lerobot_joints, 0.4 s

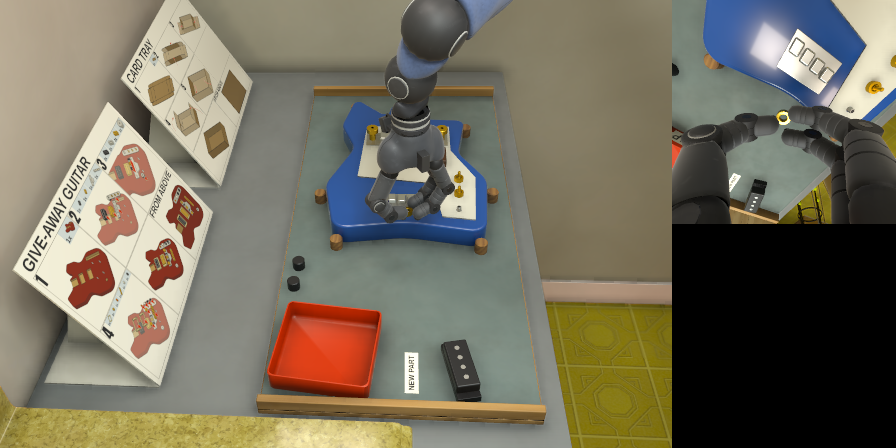R joints 122 30 -120 108 -69 23 -60, 733 -136 95, -2 0 -100, -71 -71 1, 6, tips 0 -17 159, 15 14 161, -15 8 159. Torso joints 545. Base. Camera 489 762 911, 29 -68 -67, -93 -35 -5
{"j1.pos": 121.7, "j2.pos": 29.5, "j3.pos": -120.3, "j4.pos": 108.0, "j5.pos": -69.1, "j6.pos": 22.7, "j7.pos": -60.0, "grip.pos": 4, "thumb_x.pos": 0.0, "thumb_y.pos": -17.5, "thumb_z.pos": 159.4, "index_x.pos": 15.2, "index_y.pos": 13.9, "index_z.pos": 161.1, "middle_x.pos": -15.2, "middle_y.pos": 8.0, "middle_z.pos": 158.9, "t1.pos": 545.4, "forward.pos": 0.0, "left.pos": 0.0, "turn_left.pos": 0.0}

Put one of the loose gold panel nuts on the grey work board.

{"j1.pos": 117.8, "j2.pos": 21.2, "j3.pos": -118.1, "j4.pos": 96.1, "j5.pos": -70.4, "j6.pos": 23.9, "j7.pos": -41.0, "grip.pos": 0, "thumb_x.pos": 0.0, "thumb_y.pos": -12.5, "thumb_z.pos": 156.4, "index_x.pos": 15.2, "index_y.pos": 6.9, "index_z.pos": 157.6, "middle_x.pos": -15.2, "middle_y.pos": 6.9, "middle_z.pos": 158.9, "t1.pos": 544.6, "forward.pos": 0.0, "left.pos": 0.0, "turn_left.pos": 0.0}
